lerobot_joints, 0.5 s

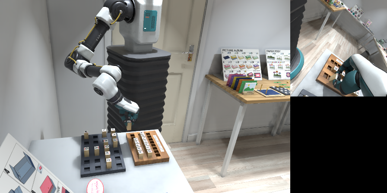R joints -5 40 110 73 -78 -58, 358 -288 84, 2 4 -100, 34 94 4, 3, tips 15 34 124, 16 58 125, 7 45 63, -10 42 56, -22 41 51. Torso joints 460. Base. Camera 1031 -716 578, -73 55 -41, 57 82 7
{"j1.pos": -5.2, "j2.pos": 39.7, "j3.pos": 109.7, "j4.pos": 73.1, "j5.pos": -78.1, "j6.pos": -57.9, "grip.pos": 3, "thumb_x.pos": 15.0, "thumb_y.pos": 33.6, "thumb_z.pos": 123.6, "index_x.pos": 16.0, "index_y.pos": 58.3, "index_z.pos": 125.2, "middle_x.pos": 6.7, "middle_y.pos": 44.9, "middle_z.pos": 62.6, "ring_x.pos": -10.0, "ring_y.pos": 42.4, "ring_z.pos": 56.0, "little_x.pos": -21.8, "little_y.pos": 41.5, "little_z.pos": 50.7, "t1.pos": 459.7, "forward.pos": 0.0, "left.pos": 0.0, "turn_left.pos": 0.0}

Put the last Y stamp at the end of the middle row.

{"j1.pos": -3.1, "j2.pos": 25.1, "j3.pos": 111.5, "j4.pos": 59.8, "j5.pos": -85.2, "j6.pos": -57.1, "grip.pos": 0, "thumb_x.pos": 16.1, "thumb_y.pos": 42.6, "thumb_z.pos": 121.2, "index_x.pos": 17.7, "index_y.pos": 49.2, "index_z.pos": 122.0, "middle_x.pos": 6.6, "middle_y.pos": 44.9, "middle_z.pos": 62.4, "ring_x.pos": -10.1, "ring_y.pos": 42.7, "ring_z.pos": 55.9, "little_x.pos": -21.5, "little_y.pos": 41.5, "little_z.pos": 50.6, "t1.pos": 459.8, "forward.pos": -0.1, "left.pos": 0.0, "turn_left.pos": 0.0}
